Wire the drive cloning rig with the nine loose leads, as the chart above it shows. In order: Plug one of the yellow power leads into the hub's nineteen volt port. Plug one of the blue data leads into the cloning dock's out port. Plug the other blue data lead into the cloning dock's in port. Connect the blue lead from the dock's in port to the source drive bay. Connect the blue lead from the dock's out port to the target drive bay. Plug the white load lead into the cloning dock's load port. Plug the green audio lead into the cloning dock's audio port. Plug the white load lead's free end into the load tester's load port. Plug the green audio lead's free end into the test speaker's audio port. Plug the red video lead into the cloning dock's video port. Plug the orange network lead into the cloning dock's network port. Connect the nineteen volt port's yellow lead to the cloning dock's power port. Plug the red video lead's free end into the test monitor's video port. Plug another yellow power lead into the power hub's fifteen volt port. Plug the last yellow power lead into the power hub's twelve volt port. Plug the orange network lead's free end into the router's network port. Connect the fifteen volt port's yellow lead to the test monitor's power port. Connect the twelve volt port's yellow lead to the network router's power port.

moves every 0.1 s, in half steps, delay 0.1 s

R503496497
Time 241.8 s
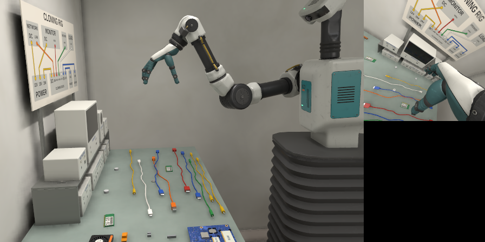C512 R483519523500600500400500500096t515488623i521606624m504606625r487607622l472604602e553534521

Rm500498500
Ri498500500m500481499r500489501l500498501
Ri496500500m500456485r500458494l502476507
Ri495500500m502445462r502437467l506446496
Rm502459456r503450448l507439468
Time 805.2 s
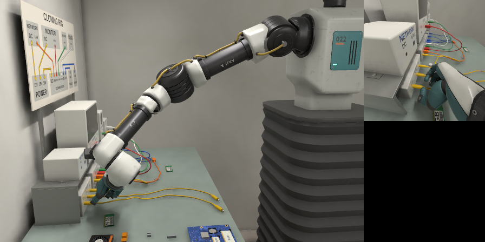C512 R436606458443582506503495600008t518531606i518564608m506543574r490540566l479539559e498516475

R614472473498494490500
R623480453499492493500
R625486438499488497500
R621490437498488499500
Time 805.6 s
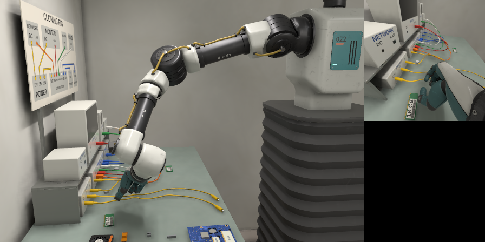C512 R456602454447585502499497600008t518531606i518564608m506543574r490540566l479539559e494504475

R608492440498488499500
R594492449498490499500
R571492461498492499500
R550494474
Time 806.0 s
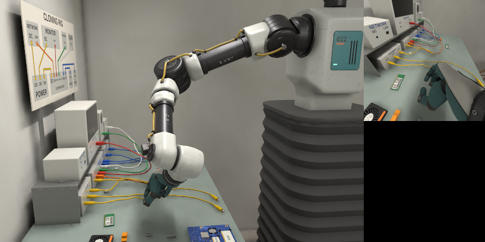C512 R477601443448586497491498600008t518530606i518564608m506543574r490540566l479539559e497513477

R526496485500496500500
hold
hold
hold
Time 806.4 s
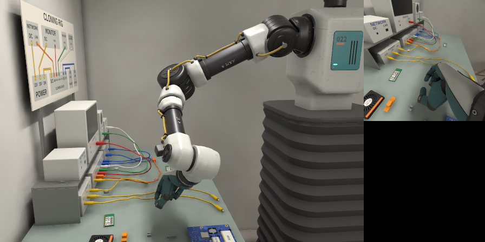C512 R484600439448586495489498599008t518530606i518564608m506543574r490540566l479539559e499518477

hold
hold
R501500498
hold
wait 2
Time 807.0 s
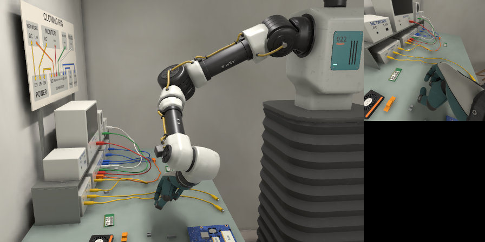C512 R484601439449586495489498599008t518530606i518564608m506543574r490540566l479539559e499518477

hold
B501500494
B502499483
B504498470
B505498458
B507497446
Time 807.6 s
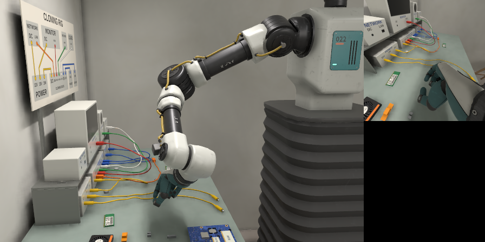C512 R482601444448586498493498600008t518530606i518564608m506543574r490540566l479539559e499518482

B508496438
B509496431
B509496424
B510495420
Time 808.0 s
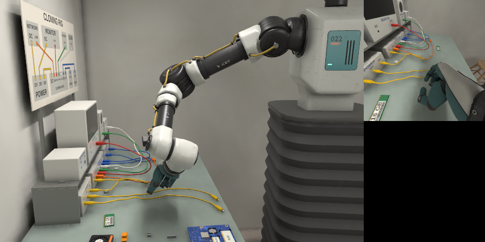C512 R476601465449586507510498599008t518530606i518564608m506543574r490540566l479539559e500518499

B510495421
B510495420
B509496424
R503496499 B508496430
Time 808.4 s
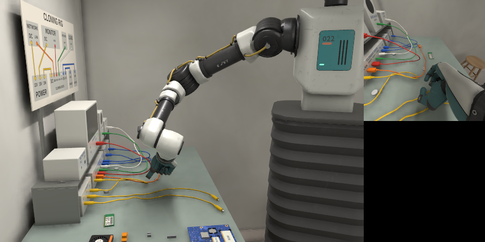C512 R475601495452586518533498594008t518530606i518564608m506543574r490540566l479539559e506518522

B508496436
B507497446
B505498457
B504498468
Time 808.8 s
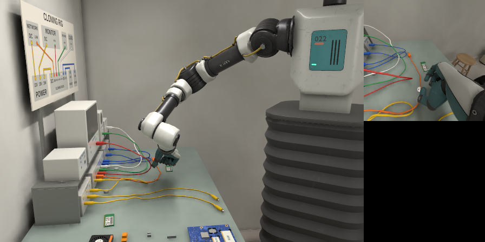C512 R479601518456586527550499587008t518530606i518564608m506543574r490540566l479539559e514518539

B503499481
hold
hold
hold
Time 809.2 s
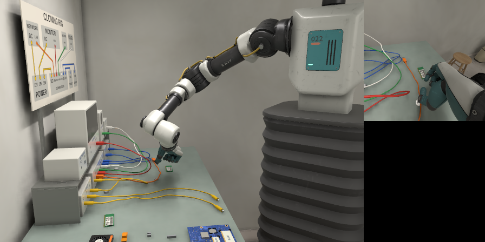C512 R481601526458586530555499583008t518530606i518564608m506543574r490540566l479539559e518518545

hold
R500496515500504500500t500497500i500502500
R498496536500508500500t499496500i499504500
R495496563500516500500
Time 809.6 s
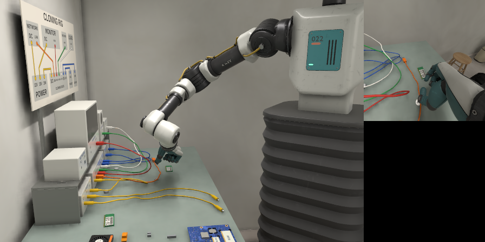C512 R481601526458586530556499583009t518530606i518564608m506543574r490540566l479539559e517517545

R490498579500520500500t500498500
R479498595499526502500
R468502604499530502500
R454508602497530501500
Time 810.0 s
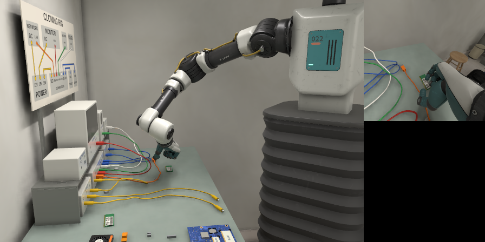C512 R479601541462585535566499575014t517526606i517568608m506543574r490540566l479539559e513506546

R448518595498530499500
R458532582500530500500
R479544563500528500500
R500542541500522500500
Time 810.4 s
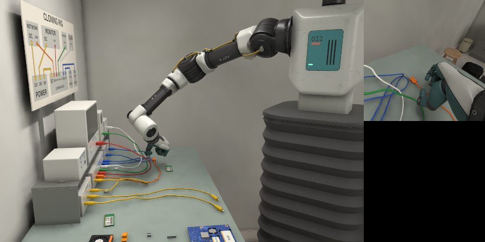C512 R470605561469586541580500560014t517526606i517568608m506543574r490540566l479539559e514510546

R505532524500514500500
R505516509502508501500
R504504500
hold
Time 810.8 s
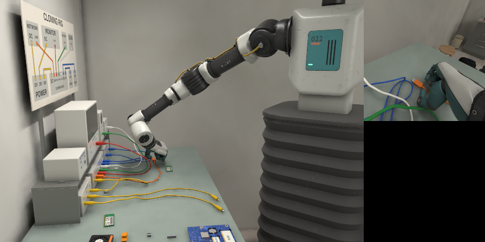C512 R469612568475586544587500550014t517526606i517568608m506543574r490540566l479539559e517520542

hold
hold
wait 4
R503494497
hold
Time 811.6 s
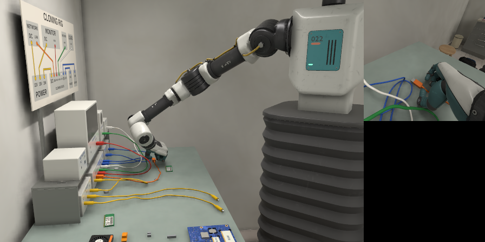C512 R470612568474586545587500550014t517526606i517568608m506543574r490540566l479539559e517520542

hold
hold
R498500504
R497504512
R497510518
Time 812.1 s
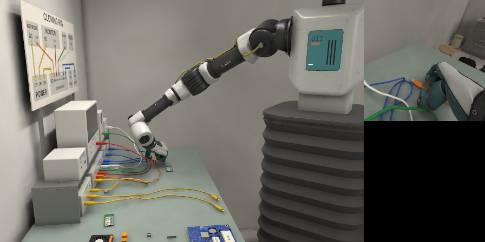C512 R470612568474586545587500550014t517526606i517568608m506543574r490540566l479539559e517520542

R498510514498500499500
R498512510
R500512504
R502512501
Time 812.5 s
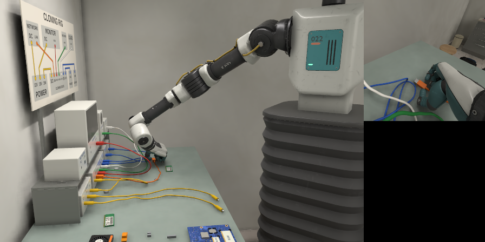C512 R469615571475586544587500550014t517526606i517568608m506543574r490540566l479539559e517523540

R501510498
R501504498
hold
hold
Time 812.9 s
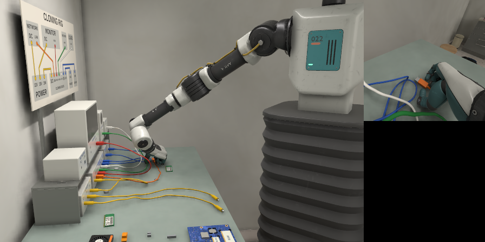C512 R469618572475586544587500550014t517526606i517568608m506543574r490540566l479539559e517526538

Rt500505500i500495500
hold
hold
Ri501495500
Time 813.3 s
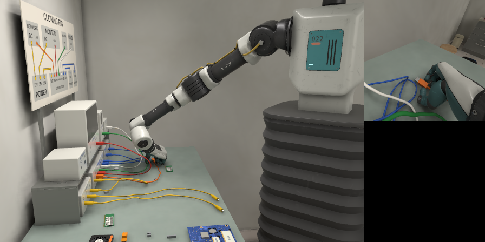C512 R469618572475586544587500550009t518530606i518565608m506543574r490540566l479539559e517526538

Ri501495500
Rt500502500
Rt500503500i500495500
Rt500500499i500498499
